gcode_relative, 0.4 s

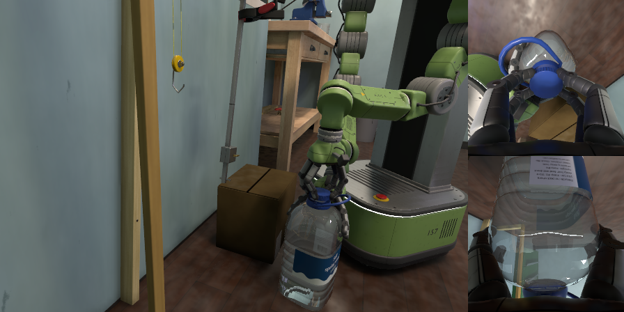R 421 168 226, 58 42 -70, -59 81 0, 126, tips 19 -84 140, 18 78 144, -18 76 145, -18 -80 143. L 432 175 331, -1 -3 -100, 98 -20 -1, 31, tips 20 23 145, 18 -24 145, -18 -27 145, -18 28 146. Camera 922 765 657, -35 -89 -31, -94 35 4

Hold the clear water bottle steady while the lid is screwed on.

T1 G91 G1 X0.2 Y-0.2 Z-0.3
T1 M100 (thumb) -0.1 -2.7 -1.1
T1 M100 (index) 0.0 3.8 -1.2
T1 M100 (middle) 0.0 3.9 -0.9
T1 M100 (ring) 0.0 -5.7 -2.4
T2 G91 G1 X0.7 Y-0.3 Z0.1 A0.1 B-0.1 C2.6 S16.1
T2 M100 (thumb) 1.1 21.3 11.1
T2 M100 (index) -1.0 -31.9 21.9
T2 M100 (middle) -1.0 -33.2 22.0
T2 M100 (ring) -2.0 34.2 22.1
